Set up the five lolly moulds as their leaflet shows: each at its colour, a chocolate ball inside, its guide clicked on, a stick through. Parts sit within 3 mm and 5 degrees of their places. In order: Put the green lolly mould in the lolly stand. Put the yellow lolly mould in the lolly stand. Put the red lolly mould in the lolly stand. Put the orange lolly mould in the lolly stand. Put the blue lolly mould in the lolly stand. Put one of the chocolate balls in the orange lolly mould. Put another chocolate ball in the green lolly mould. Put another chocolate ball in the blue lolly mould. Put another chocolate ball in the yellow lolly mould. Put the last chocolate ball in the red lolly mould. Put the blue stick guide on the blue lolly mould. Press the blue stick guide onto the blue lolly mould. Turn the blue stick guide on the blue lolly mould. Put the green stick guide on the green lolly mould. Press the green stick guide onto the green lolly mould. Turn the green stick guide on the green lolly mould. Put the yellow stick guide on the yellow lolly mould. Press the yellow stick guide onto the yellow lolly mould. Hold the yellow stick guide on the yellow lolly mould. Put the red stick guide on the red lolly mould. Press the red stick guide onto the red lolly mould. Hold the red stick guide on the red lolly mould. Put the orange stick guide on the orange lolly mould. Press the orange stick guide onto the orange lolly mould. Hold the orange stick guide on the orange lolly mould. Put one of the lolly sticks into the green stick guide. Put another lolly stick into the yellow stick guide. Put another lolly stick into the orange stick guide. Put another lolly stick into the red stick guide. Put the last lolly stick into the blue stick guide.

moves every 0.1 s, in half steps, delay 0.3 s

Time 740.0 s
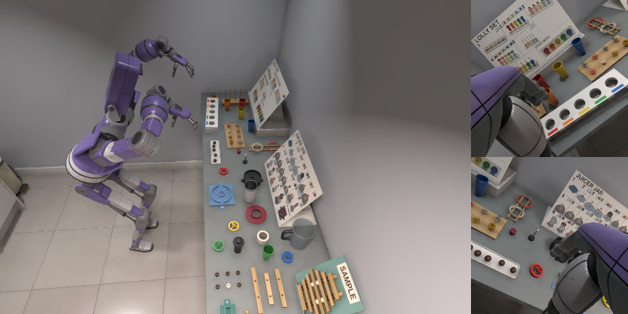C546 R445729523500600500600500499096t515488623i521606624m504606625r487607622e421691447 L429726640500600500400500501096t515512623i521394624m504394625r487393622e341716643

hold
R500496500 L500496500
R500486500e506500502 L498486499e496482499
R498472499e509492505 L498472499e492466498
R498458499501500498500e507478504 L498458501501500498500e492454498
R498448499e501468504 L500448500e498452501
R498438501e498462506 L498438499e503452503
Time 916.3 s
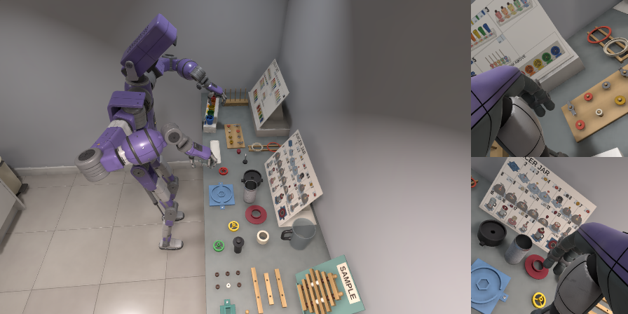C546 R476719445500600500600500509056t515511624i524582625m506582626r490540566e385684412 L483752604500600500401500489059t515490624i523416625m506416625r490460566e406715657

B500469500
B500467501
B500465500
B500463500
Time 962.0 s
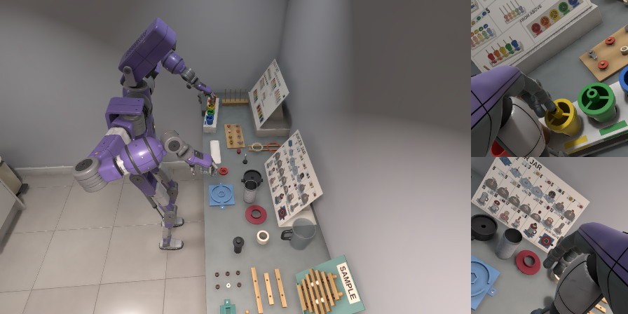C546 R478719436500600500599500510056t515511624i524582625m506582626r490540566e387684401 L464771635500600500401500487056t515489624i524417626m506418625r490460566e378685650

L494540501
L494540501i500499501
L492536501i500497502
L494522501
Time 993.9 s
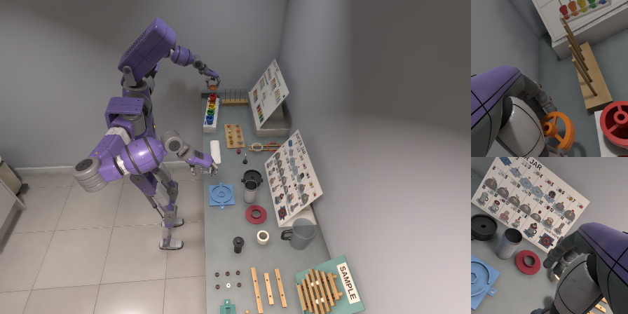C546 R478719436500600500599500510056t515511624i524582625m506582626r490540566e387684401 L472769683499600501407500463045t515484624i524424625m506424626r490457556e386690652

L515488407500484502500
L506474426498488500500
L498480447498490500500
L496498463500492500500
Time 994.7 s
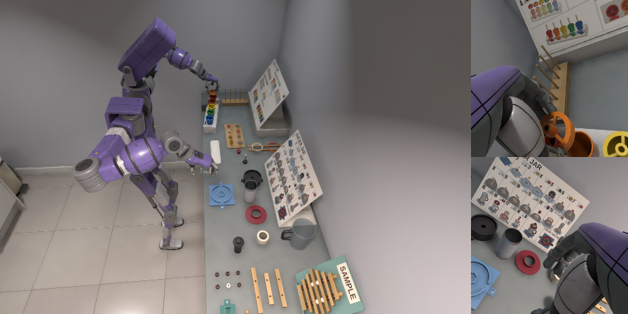C546 R478719436500600500599500510056t515511624i524582625m506582626r490540566e387684401 L473760650499600501416500445045t515484624i524424625m506424626r490457556e383687651

hold
L502530500502500500500
L502556500504500500500
L500564500
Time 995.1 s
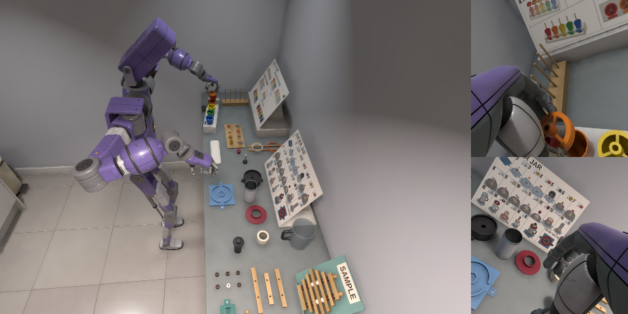C546 R478719436500600500599500510056t515511624i524582625m506582626r490540566e387684401 L473761649499600500417499445045t515484624i524424625m506424626r490457556e383688651

L500548502
L500534502
L500522500
L500516498
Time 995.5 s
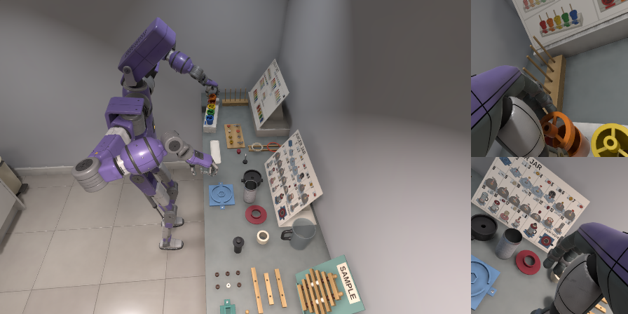C546 R478719436500600500599500510056t515511624i524582625m506582626r490540566e387684401 L474769649498600502417499445045t515484624i524424625m506424626r490457556e386690652

L500514500
hold
hold
L500500500
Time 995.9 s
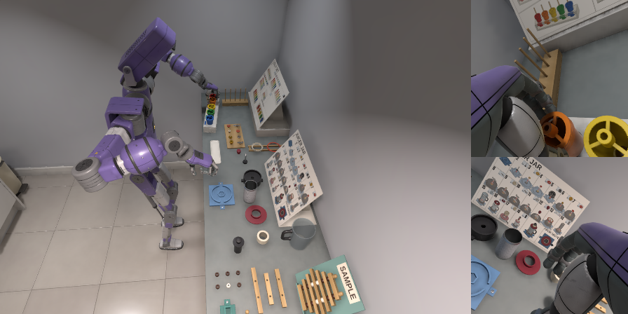C546 R478719436500600500599500510056t515511624i524582625m506582626r490540566e387684401 L474775649498600502417500445045t515484624i524424625m506424626r490457556e388692652

hold
Lt500488498i500505499m500506498
Lt500496500i500502500m500502500
Lt500501500i500499500m500499500
Lt500501500i500499500m500499500
Lt500501500i500498500m500498500
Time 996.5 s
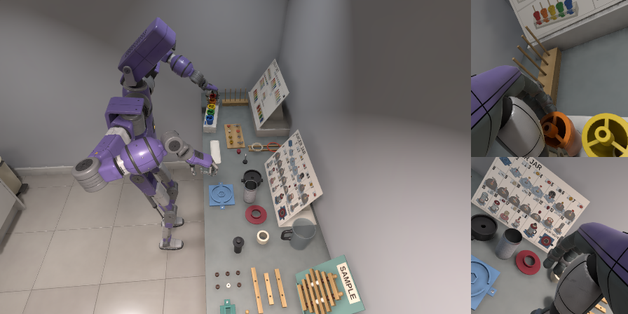C546 R478719436500600500599500510056t515511624i524582625m506582626r490540566e387684401 L474776649498600502417500445045t515485624i524424625m506424626r490457556e389692652

Lt500502500i500497500m500498500
Lt500504500i500495500m500494500r500501501
Lt500503500m500495500r500501505
Lt500501500r500501505
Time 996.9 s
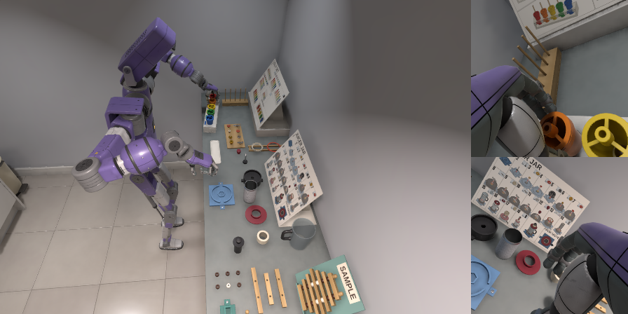C546 R478719436500600500599500510056t515511624i524582625m506582626r490540566e387684401 L474776649498600502417500445049t515487625i524423625m506422626r490457556e389692652

Lr500501506
L500496500r500501505
L500476500498500498500r500501504
L498458500496500498500
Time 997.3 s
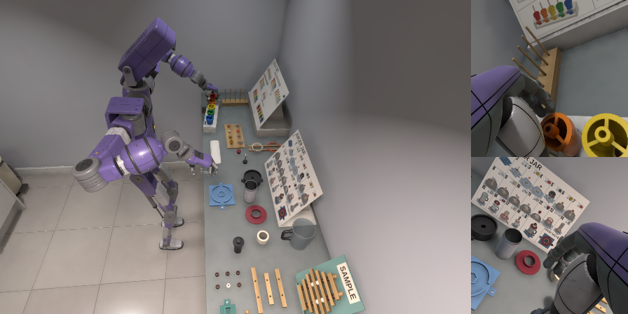C546 R478719436500600500599500510056t515511624i524582625m506582626r490540566e387684401 L474776649498600502417500445057t515490625i524418625m506417626r490458560e389692652

L498464502
Lm500501500
L500498500
hold
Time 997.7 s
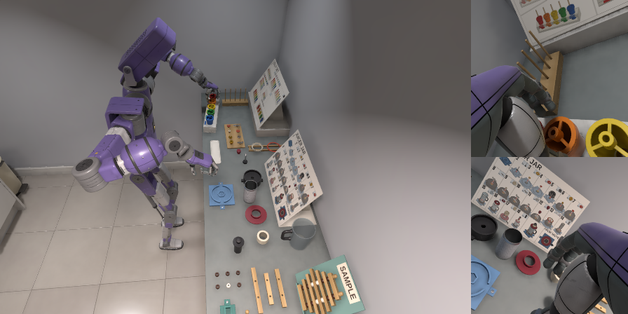C546 R478719436500600500599500510056t515511624i524582625m506582626r490540566e387684401 L474771649500600501417500445057t515489625i524418625m506417626r490460565e387690652

L496500498
L475500491
L453502485
L454502483
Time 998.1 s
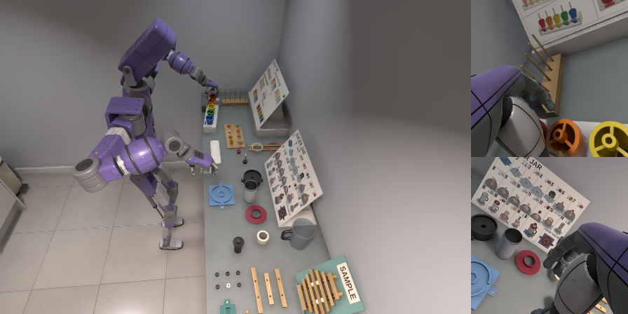C546 R478719436500600500599500510056t515511624i524582625m506582626r490540566e387684401 L473770649499600500417499445056t515489625i524418625m506418626r490460566e386690652

L471504489
L489512495
L498520500
L500524500
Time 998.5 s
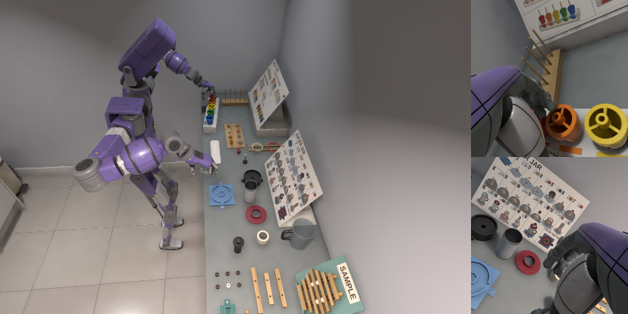C546 R478719436500600500599500510056t515511624i524582625m506582626r490540566e387684401 L466770647500600500417500445056t515489625i524418625m506418626r490460566e381687651

L496530500
L494536499
L494540499
L494540499
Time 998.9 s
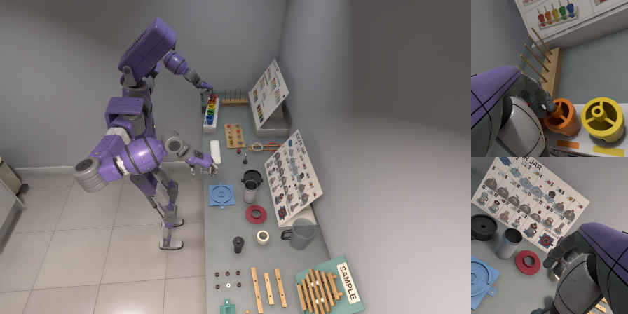C546 R478719436500600501599500510056t515511624i524582625m506582626r490540566e387684401 L466771646501600501417501445056t515489625i524418625m506418626r490460566e381687651

L492536499i500497502
L494522499
L494506499
L498496502i500497502
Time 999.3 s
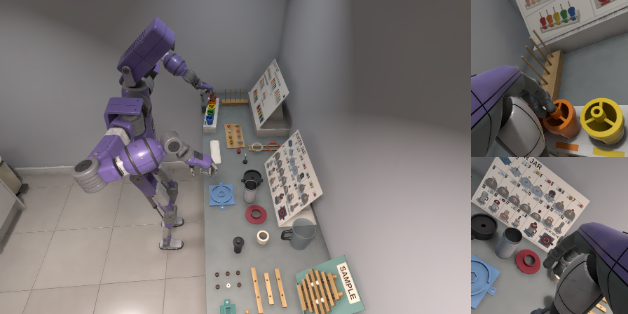C546 R477719435500600501599500510056t515511624i524582625m506582626r490540566e387684401 L466772646504600502417505445056t515489625i524419624m506418626r490460566e381687651

L504490504
L527490511
L550494518i500501500
L547506515i500502499
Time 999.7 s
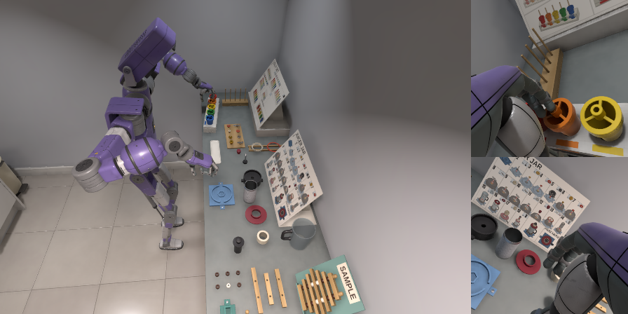C546 R478719436500600500599500510056t515511624i524582625m506582626r490540566e387684401 L465771646502600501417502445057t515489625i524417626m506418626r490460566e380686651

L529516511500500500500
L511526505
L502534502
L500530498
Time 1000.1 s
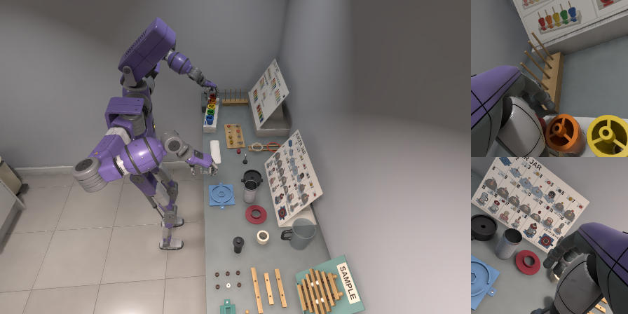C546 R478719436500600500599500510056t515511624i524582625m506582626r490540566e387684401 L472770649500600500417500445057t515489625i524417626m506418626r490460566e385689652

L500518500
L500508500
hold
hold
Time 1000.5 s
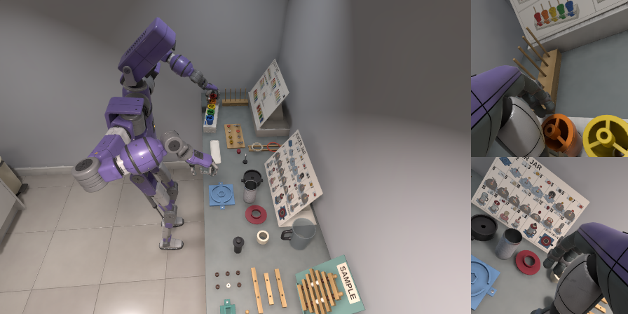C546 R478719436500600500599500510056t515511624i524582625m506582626r490540566e387684401 L474776650500600500417500445056t515489625i524418626m506418626r490460566e388692652

Lt500498500i500502500m500504500
Lt500495500i500505500m500506500
Li500505500m500506500
Lt500496500i500505500m500506500
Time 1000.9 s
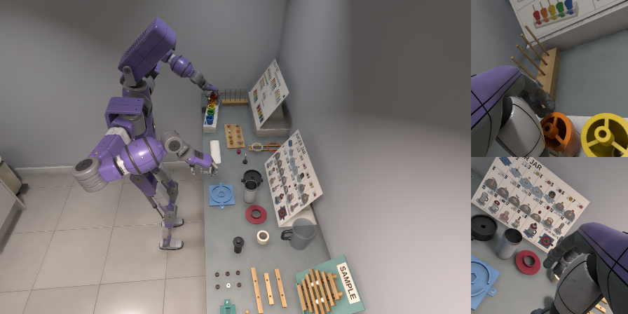C546 R478719436500600500599500510056t515511624i524582625m506582626r490540566e387684401 L474777650500600500417500445056t515489625i524418626m506418626r490460566e389692652

Lt500501500i500505500m500501500
Li500505500m500500499
Lt500496500i500501500m500503499
Lt501490499i500501500m500506499r500500499
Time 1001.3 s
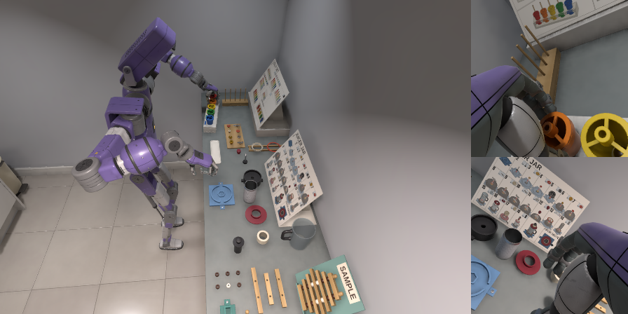C546 R478719436500600500599500510056t515511624i524582625m506582626r490540566e387684401 L474777650500600500417500445047t515486625i524423626m506424626r490460566e389692652

Lt501485498i500503499m500507498r500500497
Li499505499
Li499506499m500508498r500500497
L500494500r500500497
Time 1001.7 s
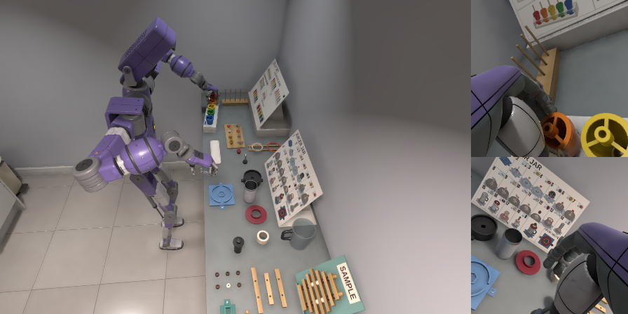C546 R478719436500600500599500510056t515511624i524582625m506582626r490540566e387684401 L474777650500600500417500445046t515486625i524424626m506425626r490460565e389692652

L500484500
L500476500r500499497
L498472500
L498482500
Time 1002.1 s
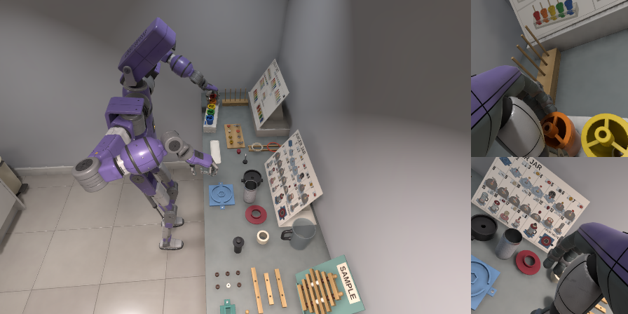C546 R478719436500600500599500510056t515511624i524582625m506582626r490540566e387684401 L474776650500600500417500445045t515485624i524425625m507425625r490460561e389692652

L500492500r500499498
hold
hold
Lr500499499
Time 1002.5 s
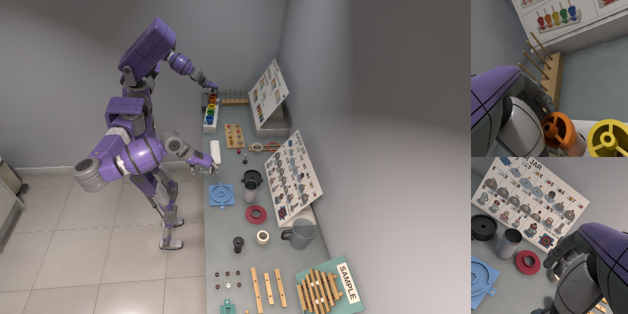C546 R478719436500600500599500510056t515511624i524582625m506582626r490540566e387684401 L474772649500600500417500445045t515485624i524425625m507425625r490459558e387690652

hold
hold
L500512498502498498500
L498522496502496498500
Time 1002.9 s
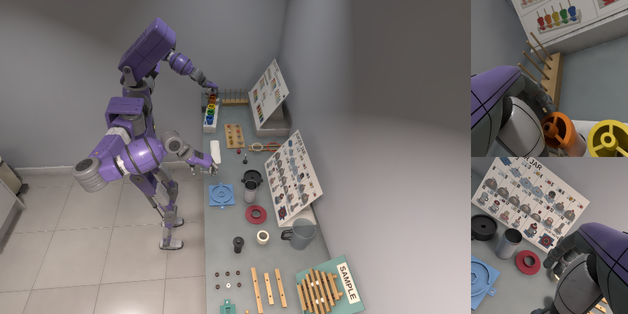C546 R478719436500600500599500510056t515511624i524582625m506582626r490540566e387684401 L474772650500600500417500445045t515485624i524425625m507425625r490457556e387690652

L496524496
L498516500
L500512500
L500510500
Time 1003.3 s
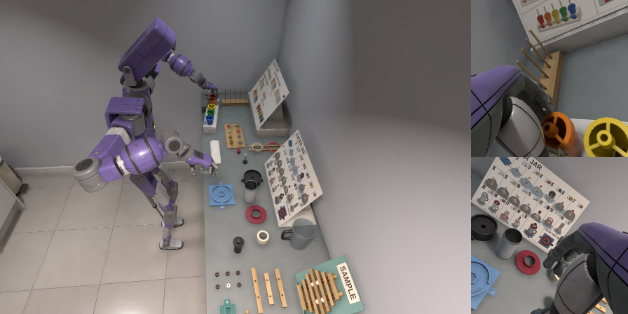C546 R478719436500600500599500510056t515511624i524582625m506582626r490540566e387684401 L474774649501600501418501443045t515485624i524425625m507425625r490457556e388691652

hold
hold
hold
hold
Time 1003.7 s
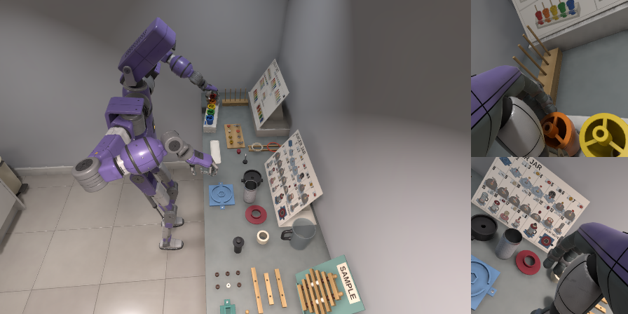C546 R478719436500600500599500510056t515511624i524582625m506582626r490540566e387684401 L474777649501600501418501443045t515485624i524425625m507425625r490457556e389692652

L500500500t500491499i500504499m500505499
Lt500497500i500501500m500502500
Lt500501500i500499500m500499500
Lt500501500i500498500m500499500
Lt500502500i500498500m500498500
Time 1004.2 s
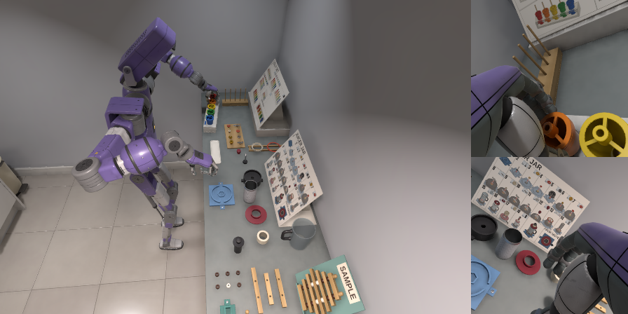C546 R478719436500600500599500510056t515511624i524582625m506582626r490540566e387684401 L474777649501600501418501443045t515486624i524425625m507425625r490457556e389692652

Lt500502500i500497500m500498500
Lt500504500i500496500m500496500
Lt500502500i500496500m500495500r500501503
Lt500499500r500502506
Lt500499500r500502507
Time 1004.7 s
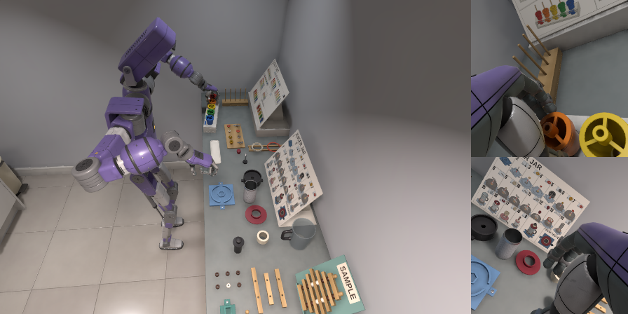C546 R478719436500600500599500510056t515511624i524582625m506582626r490540566e387684401 L474777649501600501418501443051t515488624i524422625m507423626r490457556e389692652

Lt500499500r500501505
Lr500501504
L500492500
L500468500
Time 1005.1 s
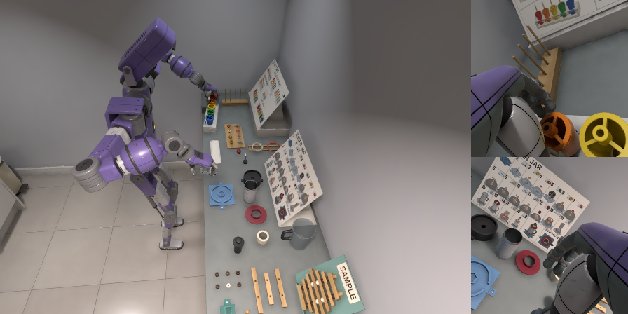C546 R478719436500600500599500510056t515511624i524582625m506582626r490540566e387684401 L474777649501600501418501443056t515489624i524418625m507418626r490459562e389692652

L500444500
L500432500
L500436500
L500458500
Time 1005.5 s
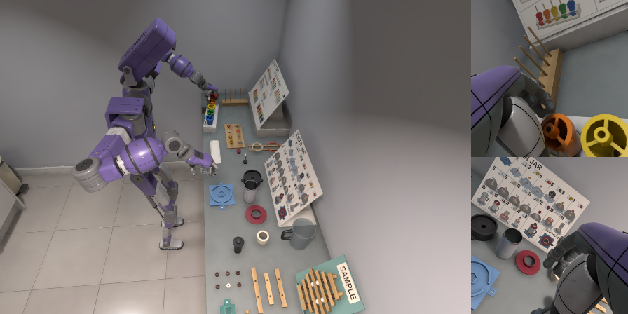C546 R478719436500600500599500510056t515511624i524582625m506582626r490540566e387684401 L474774649501600501418501443056t515489624i524418625m507418626r490460566e388691652

L500486500500500500500
hold
hold
hold
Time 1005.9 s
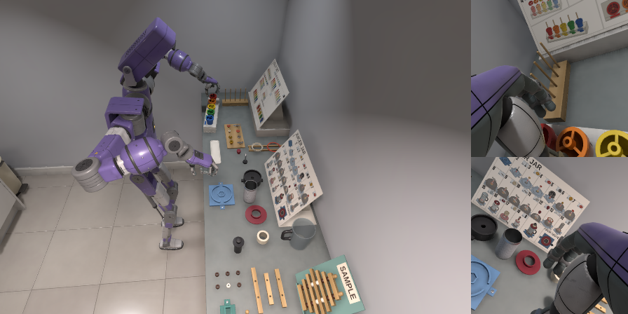C546 R478719436500600500599500510056t515511624i524582625m506582626r490540566e387684401 L474762649501600501418501443056t515489624i524418625m507418626r490460566e384687651

Lt500503501i499496501m499506498
Lt500510501i496488501m498522487
Lt500517500i495484500m499534469
Lt500518498i494483498m500527460
Lt500513497i494489497m501514469
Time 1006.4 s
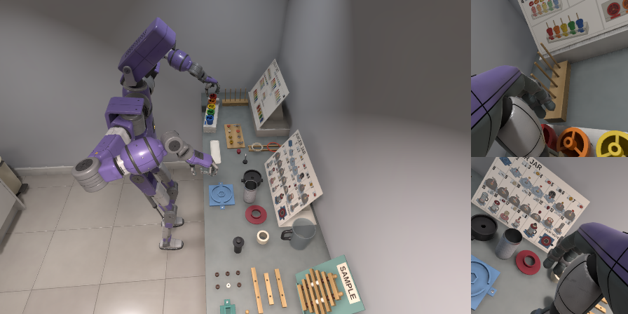C546 R478719436500600500599500510056t515511624i524582625m506582626r490540566e387684401 L474762649501600501418501443057t515491625i523415626m506422624r490460566e384687651

Lt500506498i496494498m501505485
Lm501502493
Lm500500495
L504500502t500492501i500503501m500500496
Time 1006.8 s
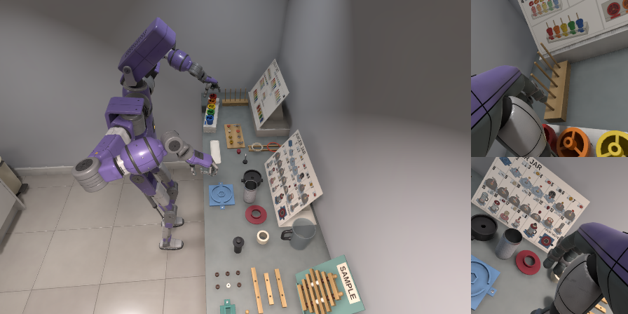C546 R478719436500600500599500510056t515511624i524582625m506582626r490540566e387684401 L474762649501600501418501443070t515511623i516396624m506456581r490460566e384687651

L523498511502498498500t500486502i500509502m500500498
L546494523502494498500t500484501i500511501
L570492536502492498500t500487500i500512500
L586492544502492498500t500488500i500512500
